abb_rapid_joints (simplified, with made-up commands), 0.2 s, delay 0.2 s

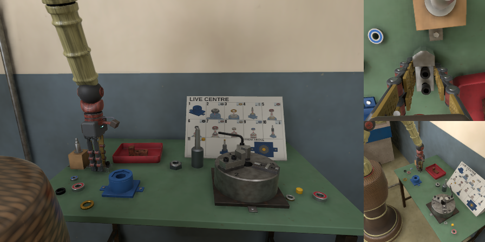R joints -11 38 30 89 0 22 -84, 585 111 782, 0 0 -100, 100 9 0, 31. Torso joints 274. Base. Camera -81 -373 1168, 93 22 -28, 23 -97 -1
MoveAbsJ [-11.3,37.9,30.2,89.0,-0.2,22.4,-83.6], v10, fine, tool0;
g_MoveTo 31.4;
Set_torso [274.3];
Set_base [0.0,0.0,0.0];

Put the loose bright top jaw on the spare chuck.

MoveAbsJ [-10.6,31.6,28.9,92.5,0.7,26.3,-84.6], v300, fine, tool0;
g_MoveTo 19.6;
Set_base [0.1,0.0,0.0];
